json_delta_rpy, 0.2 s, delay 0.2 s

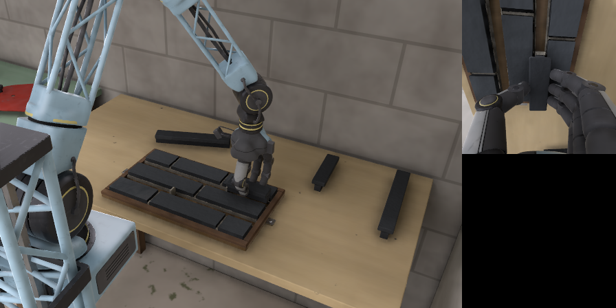R 524 -255 74, 4 0 -100, 99 -11 4, 34, tips 0 -29 175, 30 28 178, 0 29 178, -30 29 178. Base. Camera -466 -561 836, 79 29 -54, 36 -93 2

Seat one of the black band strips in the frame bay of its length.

{"arm": {"position": {"x": -0.1, "y": -0.5, "z": -5.3}, "grip": 0.13}}
